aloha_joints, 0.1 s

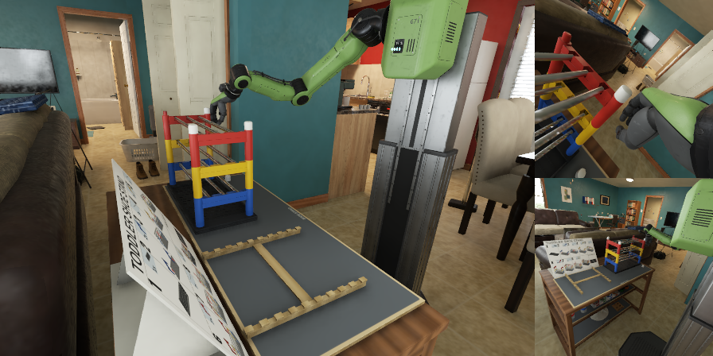R joints 16 43 89 -97 72, 471 -543 255, -1 -11 -99, 14 -98 10, 14, tips 21 43 119, 21 73 125, 4 72 125, -10 41 66. Torso joints 829. Base. Camera 1041 480 441, -59 -73 -34, -78 62 3
[0.284, 0.751, 1.555, -1.692, 1.255, 0.15, 0.021, 0.043, 0.119, 0.021, 0.073, 0.125, 0.004, 0.072, 0.125, -0.010, 0.041, 0.066, 0.829, 0.000, 0.000, 0.000]

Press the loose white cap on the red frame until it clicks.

[0.194, 0.715, 1.533, -1.569, 1.273, 0.21, 0.020, 0.037, 0.121, 0.021, 0.073, 0.125, 0.004, 0.072, 0.125, -0.010, 0.040, 0.066, 0.829, 0.000, 0.000, 0.000]
